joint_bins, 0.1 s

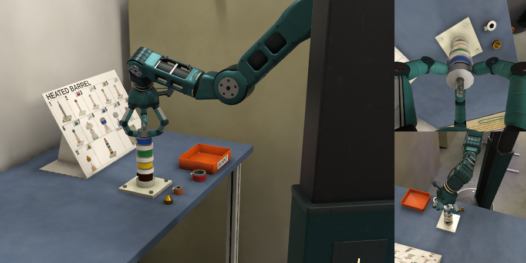R joints -60 35 70 -34 -84 -122, 393 423 170, -1 1 -100, -100 1 1, 42, tips 0 -30 136, 25 15 136, -25 15 136. Torso joints 840. Base. Camera -1011 436 652, 94 -11 -32, -12 -99 0

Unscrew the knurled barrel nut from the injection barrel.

128 141 103 125 111 167 75 128 128 128 128 128 128 128 128 128 128 128 128 128
